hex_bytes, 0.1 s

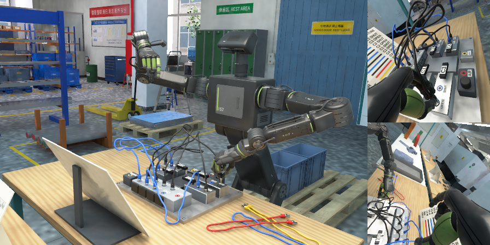R -120 139 1439, 11 97 -23, 39 -26 -88, 49, tips 15 3 124, 15 90 125, 6 44 74, -10 40 66, -21 39 59. L 166 505 1272, -8 97 23, 98 12 -17, 5, tips 15 -36 123, 24 -59 126, 6 -54 125, -10 -43 56, -22 -42 51. Base. Camera 612, 1 23 97, 100 -3 0

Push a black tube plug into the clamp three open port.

8008008008008008007E58008008008008008008008008008008008008008008007EE7F58128047EE803FFF800800800800800800800800800800800800800800800800800800
